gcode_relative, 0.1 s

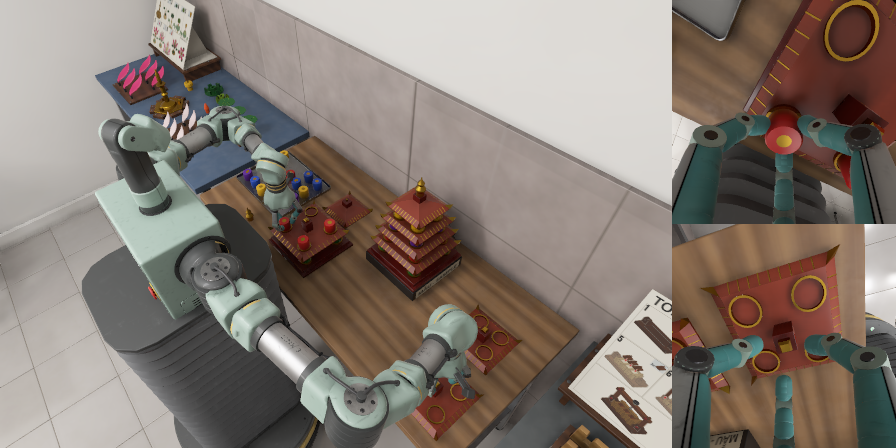R 354 -560 87, 0 0 -100, -70 72 1, 46, tips 0 -31 146, 27 15 146, -26 15 146. L 361 100 104, 0 1 -100, 88 -47 0, 30, tips 0 23 146, 20 -12 146, -20 -11 146. Base. Camera -65 -787 1118, 39 56 -73, 78 -63 -6

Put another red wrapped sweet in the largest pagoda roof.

T1 G91 G1 X0.0 Y0.0 Z0.0 A0.0 B0.0 C0.0 S46.0
T2 G91 G1 X0.1 Y0.0 Z2.3 A0.0 B0.0 C0.0 S34.4
T2 M100 (thumb) 0.0 1.6 0.1
T2 M100 (index) 1.4 -0.3 0.4
T2 M100 (middle) -1.4 -0.3 0.4
